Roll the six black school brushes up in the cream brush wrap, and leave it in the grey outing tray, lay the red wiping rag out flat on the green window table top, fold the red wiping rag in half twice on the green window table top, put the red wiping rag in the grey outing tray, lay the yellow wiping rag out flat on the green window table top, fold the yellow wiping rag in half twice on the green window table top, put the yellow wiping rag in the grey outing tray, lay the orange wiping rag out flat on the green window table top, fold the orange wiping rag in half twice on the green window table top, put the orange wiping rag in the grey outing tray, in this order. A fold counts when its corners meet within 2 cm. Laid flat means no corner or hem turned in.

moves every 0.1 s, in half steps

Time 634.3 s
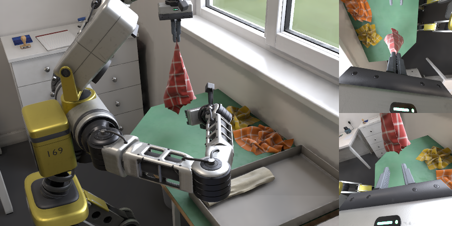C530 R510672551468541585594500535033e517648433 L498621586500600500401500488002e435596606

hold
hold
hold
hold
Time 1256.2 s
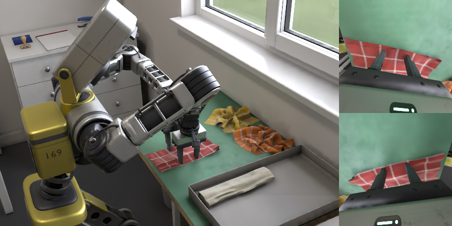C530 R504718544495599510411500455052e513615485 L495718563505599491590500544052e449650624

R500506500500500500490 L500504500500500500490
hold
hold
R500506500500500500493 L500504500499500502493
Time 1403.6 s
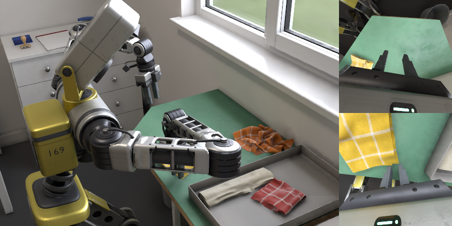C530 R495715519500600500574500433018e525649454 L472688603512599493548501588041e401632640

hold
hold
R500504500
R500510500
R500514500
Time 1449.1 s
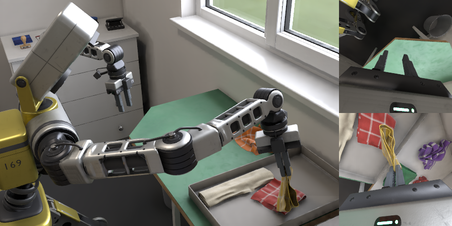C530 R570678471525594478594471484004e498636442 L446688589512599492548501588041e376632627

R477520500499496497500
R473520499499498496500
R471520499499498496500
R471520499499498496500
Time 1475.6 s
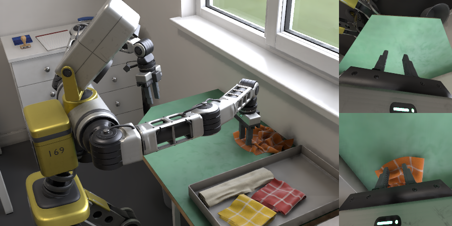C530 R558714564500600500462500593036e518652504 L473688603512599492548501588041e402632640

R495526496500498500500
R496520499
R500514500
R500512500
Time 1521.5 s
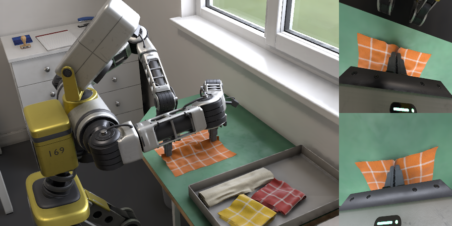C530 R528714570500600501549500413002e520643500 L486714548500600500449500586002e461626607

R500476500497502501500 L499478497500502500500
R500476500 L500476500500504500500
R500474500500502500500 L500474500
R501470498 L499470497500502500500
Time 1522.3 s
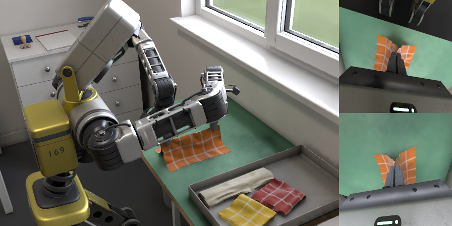C530 R529700568500600500547500412002e520636498 L486700546500600500452500588002e458619607

R501460492500502500500 L501460492
R501460490 L501460490500502500500
R502462488 L502462488
R504466489500502500500 L502466488500502500500
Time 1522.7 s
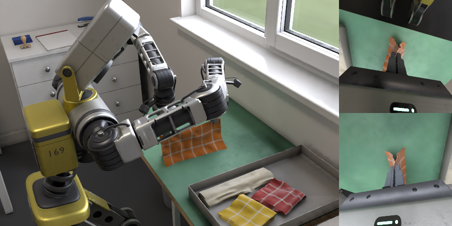C530 R529692566500600500546500411002e520632495 L487692544500600500454500589002e456616607

R502472488 L502470488e496482488
R503474486 L500474487
R504478482 L503480484
R506482481 L505482480
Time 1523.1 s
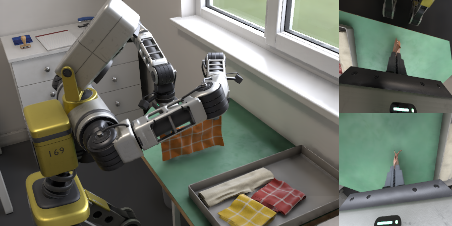C530 R530687563500600500546500411002e520629492 L487686541500600500454501589002e456613604

R508484475 L506484475
R508484469e503484473 L510484472500502500500
R509486467500502500500 L511486468
R512486466 L511486468
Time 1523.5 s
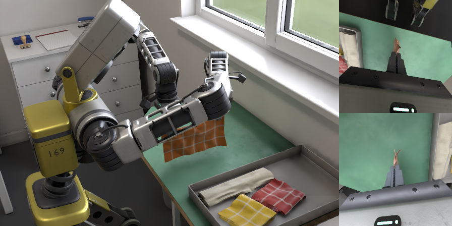C530 R532683557500600500545500411002e521626486 L489683535500600500455500589002e458612599

R512488464 L510490465
R512492466 L510492465
R510494470 L511494468
R510496472 L509496473
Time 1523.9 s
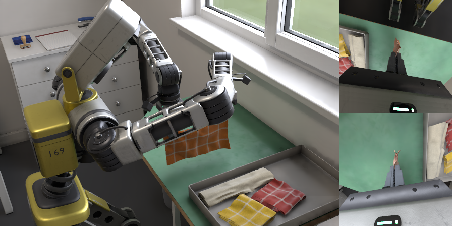C530 R534682550500600500545500411002e522625479 L491681528500600500455500589002e461612593

R508498475 L508498477
R507500479 L508500477
R507500479 L507500479e506496477
R506500481 L506500481
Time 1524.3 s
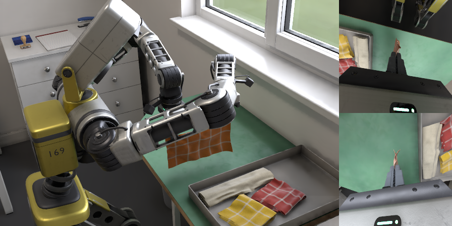C530 R536681545500600500545500411002e522625474 L493681523500600500455500589002e463612588

R506502481 L506500483
R506504483 L506502483
R506504483 L506504483
R505504485 L506504483
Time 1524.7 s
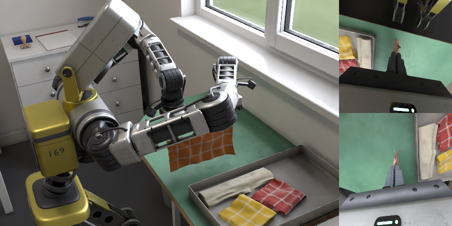C530 R537682541500600500545500411002e523626471 L494682520500600500455500589002e464612585

R505504487 L505506487
R504506489 L504506489
R503504492 L503504492
hold
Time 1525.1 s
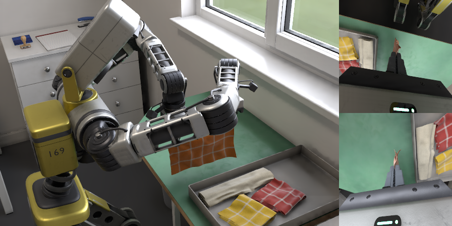C530 R538683539500600500545500411002e523626469 L495683517500600500455500589002e466613582

R500500500
hold
hold
hold
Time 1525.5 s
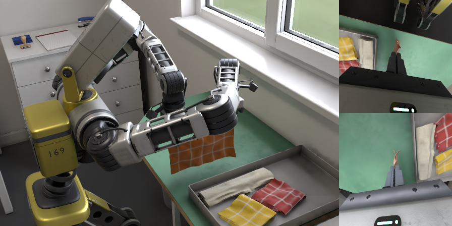C530 R538683539500600500545500411002e523626468 L495683518500600500455500589002e466613582

hold
hold
hold
hold
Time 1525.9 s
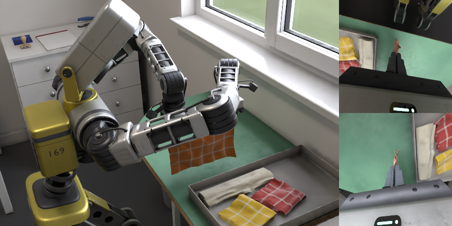C530 R538683539500600500545500411002e523626468 L495683518500600500455500589002e466613582

hold
hold
hold
hold
hold
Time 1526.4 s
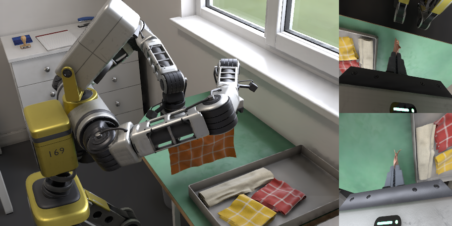C530 R538683539500600500545500411002e523626469 L495683518500600500455500589002e466613582

hold
hold
R500504500 L500506500
R500510500 L500510500
R499516502 L499516504
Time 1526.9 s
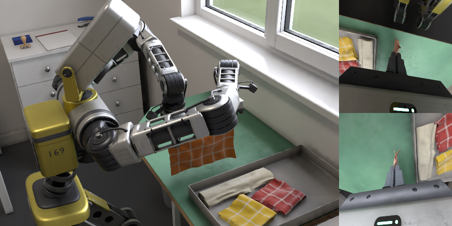C530 R538684539500600500545500411002e523627469 L495684518500600500455500589002e466614582

R498518506 L498518506
R494520511 L494520511
R490520516 L492518516
R488518521498500499500 L488518521498500499500
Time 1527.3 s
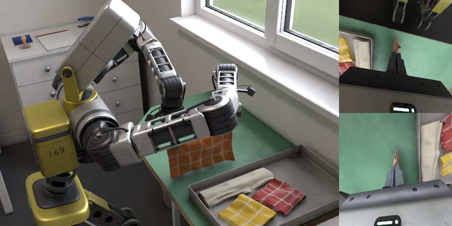C530 R536688542500600500545500411002e524628470 L493688520500600499455501589002e466615584

R489516526496500499500 L487518525
R486514529496500499500 L486516529496500499500
R485514531497500497500 L485512531494500498500e486496535
R485512533495500496500 L485512533494500498500
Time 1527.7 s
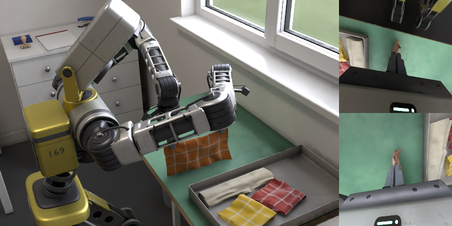C530 R533692548502600497545496411002e523629477 L490691526502600496455504589002e464615591

R483514532492500497500 L485512533493500496500
R483516532491500497500 L483514532491500495500
R485516533491500495500 L483516532491500497500
R485518531491500495500 L485520531492500497500
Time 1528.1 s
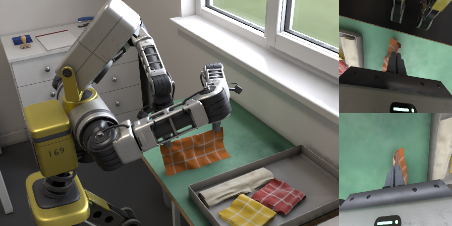C530 R530695555505599491545489411002e522630488 L487695533505599490455511589002e460616601

R485520531491500495500 L485520531493500496500
R485522531491500495500 L485522531489500494500
R485524531489500494500 L485524531487500494500
R486526529487500494500 L488526530487500494500
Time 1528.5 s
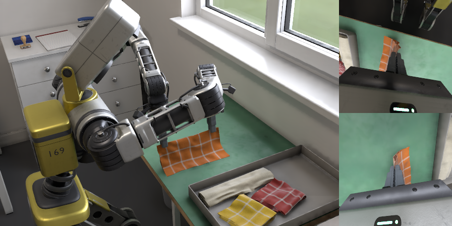C530 R527700562508598483544481412002e518632499 L484700540509598482456520588002e455619611

R487526527487500494500 L487526527487500494500
R487526525487500494500 L487526525487500494500e471518541
R487526525487500494500 L487526525487500494500e470518538
R488526523488500492500 L487526525487500494500
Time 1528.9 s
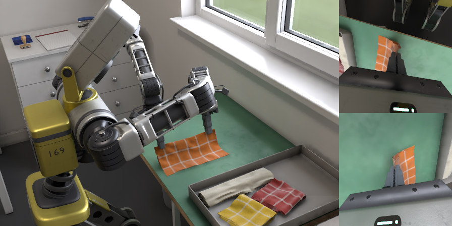C530 R524705567513596474543471415002e513636510 L481705545514595473457530585002e449623620

R488528523488500492500 L488528523489500496500
R488528523489500494500 L488528521489500496500
R488528523491500497500 L490528522491500495500
R490526522491500495500 L488526523491500495500
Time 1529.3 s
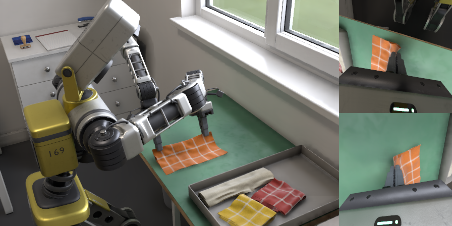C530 R521711572517593466542462417002e506642520 L478711550517593466458538583002e442629628

R490526522491500495500 L488524521493500496500
R491522520495500496500 L492522518492500497500
R493518514497500497500 L492518516
R494512511 L494512513498500499500
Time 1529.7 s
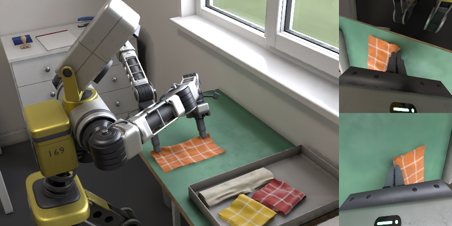C530 R520716576519591463540458419002e500648526 L477715554519591462459542581002e437634632

R495508509498500499500 L495506509
R498502506
hold
hold
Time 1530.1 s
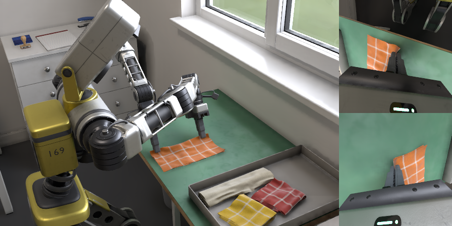C530 R519716577519591462540457419002e497649528 L476716555519591462459542581002e435635633

R502498494500500500516 L503498497500500500516
R503496491500500500531 L505496491500500500531
R506494487 L506494487
R506494489499500502507 L506494487500500500507
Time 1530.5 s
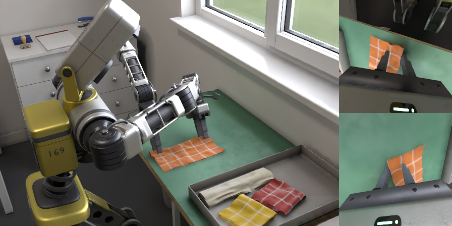C530 R520715574519590462540457419040e499648526 L477715553519591462459542581040e437635632

R506494489 L506494489
R503496492500500500500 L504496493
R501498496 L501498496
hold
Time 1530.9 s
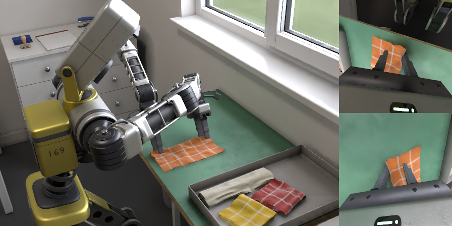C530 R521714573519591462540458419040e501647525 L478714552519591462459542581040e439634631

R498496506502500501500 L497496503
R496494511504500501500 L494494511504500501500e494486500
R494492513506500502500 L494492513
R494492513 L494492513504500501500
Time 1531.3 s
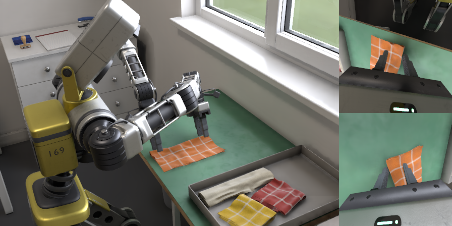C530 R520713575518592465541460418040e501646525 L477713553518592464459540582040e437632631

R494492513503500503500 L494494513504500501500
R494494513503500503500 L494492513506500502500
R494494511506500502500 L494492513505500504500
R494492513 L494492513503500503500
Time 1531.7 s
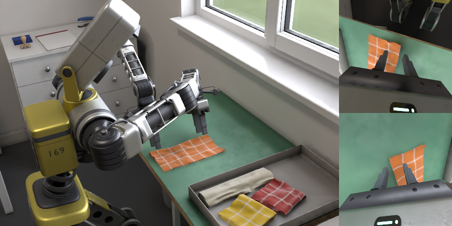C530 R519712578516593467541464417040e500646526 L475711556516593467458537583040e435630632

R494492513504500501500 L495494513504500501500
R494494513503500503500 L494494511504500501500
R497496508 L496496507
L499498504502500501500
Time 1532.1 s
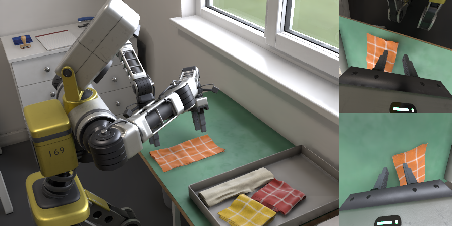C530 R517710580515594469542465416040e499645527 L474710558516594469458535584040e433629633

hold
hold
R507492486510510501500 L499490504509512503500
R511482474520520505500 L497482509519522506500
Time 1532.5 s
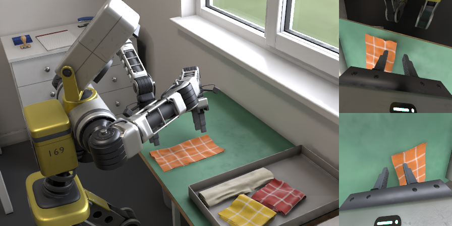C530 R518709578513595473538470413040e501644525 L474709559513595473462530588040e434628632

R515476467525526506500 L498478512523526506500
R511480468523526508503 L497480514523526506503
R508482469523526508500 L500482513523526506500
R508486469523526506500e542474428 L501486511523524506500e526470469
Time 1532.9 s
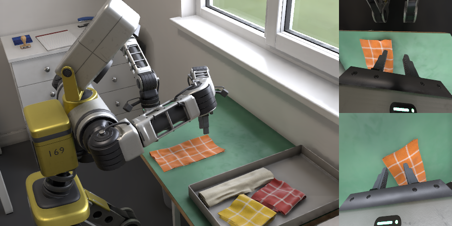C530 R521705572504599488522487403043e514638509 L474705562505599488479513597043e439622627

R508490469523526506500 L504490508523524506500e531476466
R507492468521526507500 L504494508521526507500e530480468
R505496468513528506500 L508498507513528505500
R503500467505530504504 L511500506504530499504
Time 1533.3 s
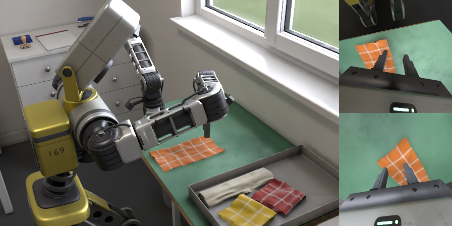C530 R522704565500600500502500400043e520634495 L475704563500600500498500600045e444618621

R501502466501530503500 L514502507499532497500
R500500462499532502500 L516502508499532497500
R497500459499532502500 L518502508499530497500
R495502460499530502503 L521502507499530496503
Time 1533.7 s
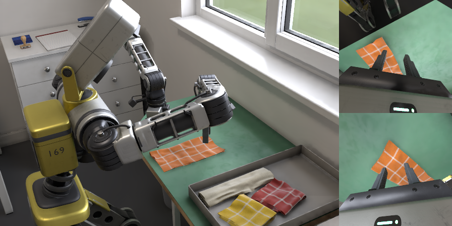C530 R521704557498600501478501402050e522632487 L479704565502600499521501598050e444621623

R492502461501530504500 L523502508499532496500
R490502463501532504500 L524502510501532498500
R488502466499532502500 L524502510501530498500
R488504473499530502500 L522502510499530497500
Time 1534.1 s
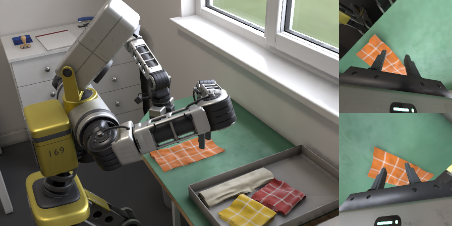C530 R519705549497600502457500410050e524631479 L484704567503600498543500590050e444623624

R488504479501530503500 L521502507499530497500e500502500
R487504483501530503500 L519504506499530497500e503504499
R486504487501528503500 L518504504501528498500
R484504490501524503500 L518504504499524497500
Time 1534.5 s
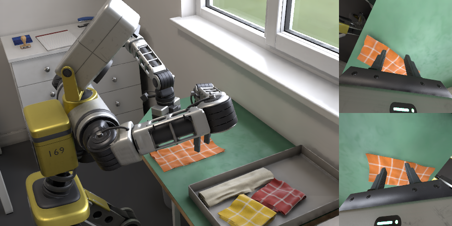C530 R516706546496600504438501421050e524630475 L488705568504600496562500579050e445625624

R486506493501522503500 L517508499499522497500
R487508495501520503500 L517510499499520497500
R487512495501520503500 L518510496498520499500
R487514495502522501500 L519512494498522499500
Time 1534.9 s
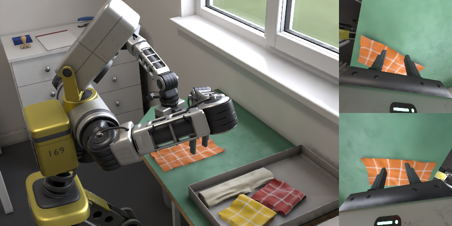C530 R514708545495600506427500432050e524630473 L491707568504600494573501568050e446627624

R486514497502522501500 L519514494499522497500
R485514499501520503500 L518514491497520497500
R485516499501520503500 L518514491497520497500
R485516501502522501500 L520516490498522499500
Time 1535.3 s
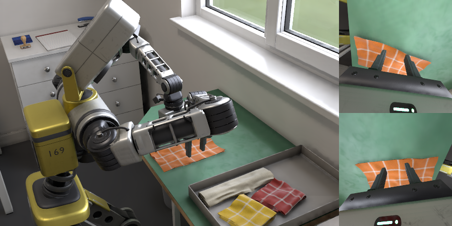C530 R511711544495600508417500444050e524631473 L495710566505600492583500556050e449631623

R484516503502522501500 L518518489498522499500
R485516506501520503500e498498512 L517518489499520497500
R492512506 L511510493499512497500
hold
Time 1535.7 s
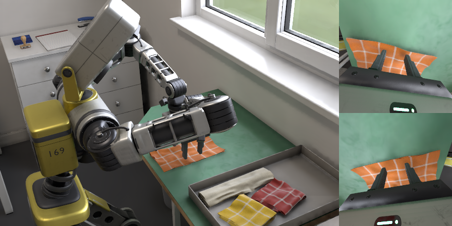C530 R508714545495599509411500454050e524630475 L498713564505599490589500546050e452634621

R500500500
hold
R500500500 L498502499
R500508500 L498510499
R499516497500498500500 L496518499500498500500e506502494
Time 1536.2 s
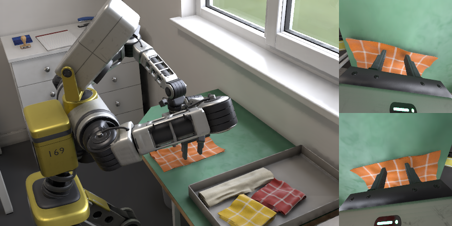C530 R508715545495599509411500454050e524631475 L498714564505599490589500546050e452634621

R499520497 L499518497
R500516500 L501514498
R502512501 L500514500
R500510500 L499514502
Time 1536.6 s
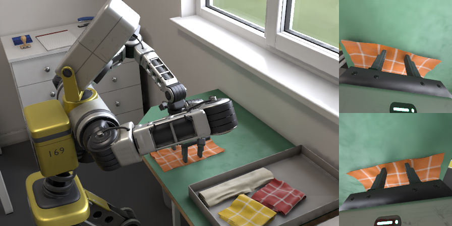C530 R508718545495599509412500453050e524633476 L498718564505599490588500547050e453635621

R500508500
hold
hold
R500506500500500500496 L500506500502500501496
hold
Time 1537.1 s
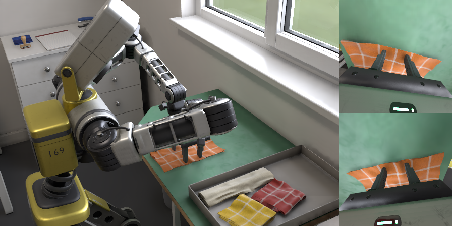C530 R508718545495599509412500453046e524633476 L498718563505599491588500547047e453636621

hold
hold
R499506497500500500493 L499504502500500500493
hold
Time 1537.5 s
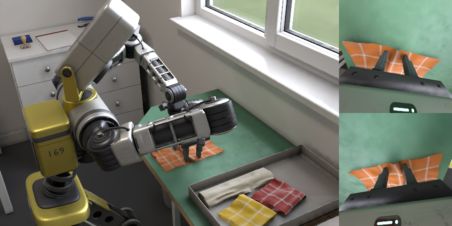C530 R508718545495599509412500453040e524633476 L498718564505599491588500547040e453636620

hold
hold
R500506500499500502495 L500504500500500500495
hold
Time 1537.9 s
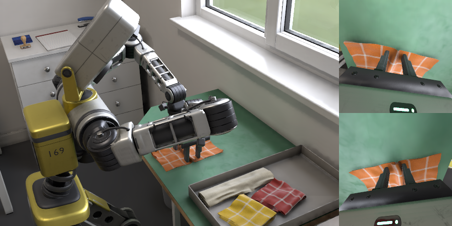C530 R508718545495599509412500453035e524633476 L498718564505599491588500547035e453636620

hold
hold
R501506498500500500495 L500504500500500500494
hold
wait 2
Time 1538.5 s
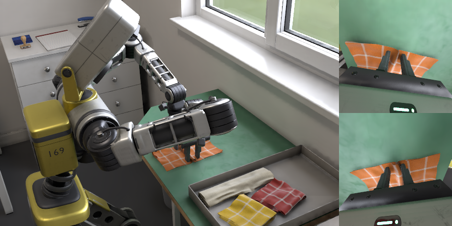C530 R508718545495599509412500453030e524633476 L498718564505599491588500547029e453636620

R501506498500500500494 L501504503500500500494
hold
hold
L500504500
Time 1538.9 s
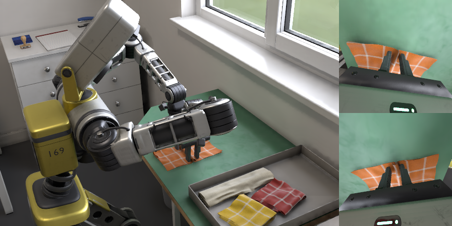C530 R508718545495599510412500453024e524633476 L498718564505599491588500547023e453636621

R500508500498500499494 L500504500500500500495
hold
hold
hold
